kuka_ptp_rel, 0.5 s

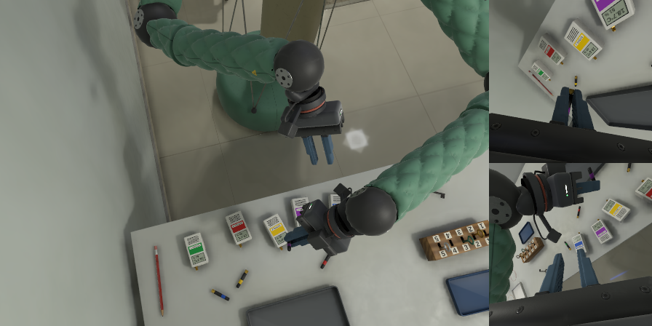R joints 57 -18 -66 92 41 -84 -115, 556 531 256, 20 60 -78, 47 -75 -46, 22. L joints 1 70 1 106 84 -63 15, 711 591 146, 50 -34 -80, 6 93 -37, 7. Torso joints 648. Camera 845 560 923, -25 -21 -95, -65 76 0

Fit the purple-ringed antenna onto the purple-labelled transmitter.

R: PTP_REL {A1 3.15, A2 2.83, A3 0.74, A4 -3.39, A5 4.36, A6 3.56, A7 -3.12}
L: PTP_REL {A1 -5.31, A2 2.78, A3 4.50, A4 3.58, A5 1.65, A6 1.62, A7 -34.84}
L: GRIP(0.5)
